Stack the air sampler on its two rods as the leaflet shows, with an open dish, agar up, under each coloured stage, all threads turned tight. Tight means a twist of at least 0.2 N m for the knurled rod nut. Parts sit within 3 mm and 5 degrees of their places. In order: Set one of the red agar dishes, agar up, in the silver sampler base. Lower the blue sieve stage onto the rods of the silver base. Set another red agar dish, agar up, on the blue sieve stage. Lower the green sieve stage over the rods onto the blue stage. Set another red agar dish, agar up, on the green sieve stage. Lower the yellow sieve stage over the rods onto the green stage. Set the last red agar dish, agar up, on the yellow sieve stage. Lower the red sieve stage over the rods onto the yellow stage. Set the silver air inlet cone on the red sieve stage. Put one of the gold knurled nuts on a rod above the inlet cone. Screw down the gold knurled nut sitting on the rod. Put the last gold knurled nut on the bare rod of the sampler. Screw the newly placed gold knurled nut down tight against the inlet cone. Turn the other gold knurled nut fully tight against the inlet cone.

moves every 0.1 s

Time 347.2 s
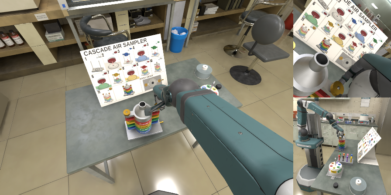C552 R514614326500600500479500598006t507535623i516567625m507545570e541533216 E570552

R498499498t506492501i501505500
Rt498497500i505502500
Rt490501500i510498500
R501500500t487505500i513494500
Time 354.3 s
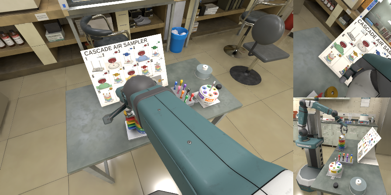C552 R483608318500600500457500590025t515519625i515575625m507544574e536534217 E570552

hold
hold
hold
R500506499t500503499i500498500
R501513498t500509498i500493499m500500498
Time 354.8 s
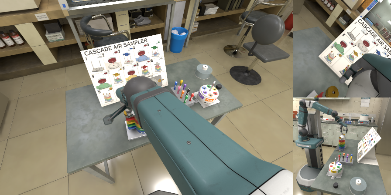C552 R483609318500600500457500590023t515521624i515574625m507544574e536534217 E570552

R501515499t500503500i500498500m499500500
R500513500t500507499i500493499m500500498
R500507500t500500501i500498500m500500501
R500503499t501506499i501492499m500500498
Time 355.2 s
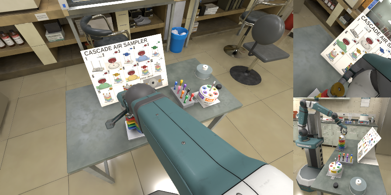C552 R483614318500600500457500590014t515526624i515568625m506543573e536534218 E570552

Rt500496501i500503501m500500501
hold
Rt499502501i499502501
hold
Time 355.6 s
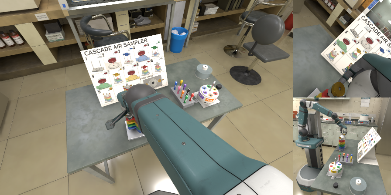C552 R483614318500600500457500590016t515526625i515571626m506543574e536534218 E570552

Rt500506500i500499500
Rt500506499
Rt500506499
Rt500504499i500494499
Rt501509497i501488497m500500498
Rt502515495i502483495m500500497
Rt501516495m500500497
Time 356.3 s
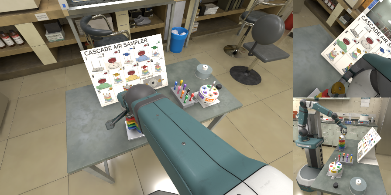C552 R483614318500600500457500590009t515531624i515567625m506544572e536534218 E570552

Rm500500497
Rm500500497
Rt502516495m500500497
Rm500500497
hold
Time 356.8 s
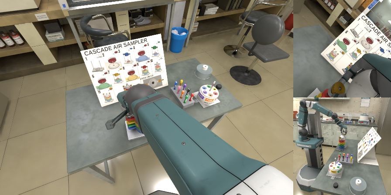C552 R483614318500600500457500590009t515531624i515567625m507544567e536534218 E570552

Rm500500497
hold
hold
Rm500501498
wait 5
Rt501508498i501492498m500500501
Rt500496500i500504500m500500502
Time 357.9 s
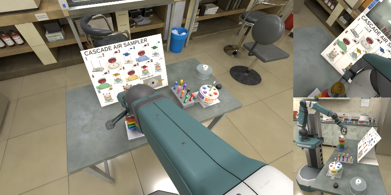C552 R483614318500600500457500590010t515531624i515567625m507545563e536534218 E570552

Rt498495500i501505500m500500503
Rt493497500i507503500m500500503
Rt487502500i512498500
Rt485507500i514493500m500500502
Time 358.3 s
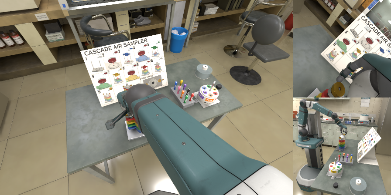C552 R483614318500600500457500590014t505528624i525569625m507545567e536534218 E570552

Rt490509500i509492500
Rt500511500i502490499m500500502
Rt509514499i494487497
Rt513516497i492485495
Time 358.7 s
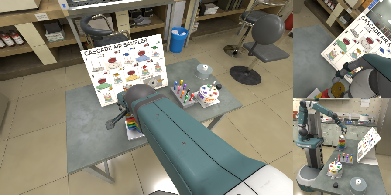C552 R483614318500600500457500590000t501538625i529561625m507545569e536534218 E570552

Rt514510498i493488496
Rt514509498i494488496
Rt515510498m500500501
Rt515511497i494488495
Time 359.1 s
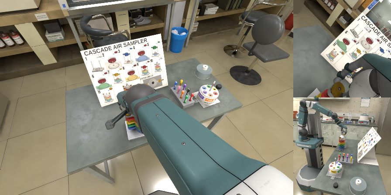C552 R483614318500600500456500590002t502536624i526563625m507545569e536534218 E570552

Rt516512496i494487495
Rt516513495i493487494
Rt517514495
R500499499i496485495
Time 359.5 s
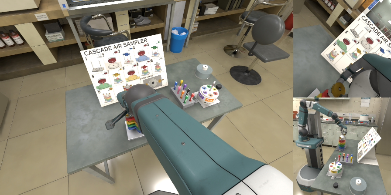C552 R483614318500600500456500590006t505534623i519565625m507545570e536534218 E570552

hold
Rt512497501i497502500
Rt511494501i497505500
Rt510494501i498505500
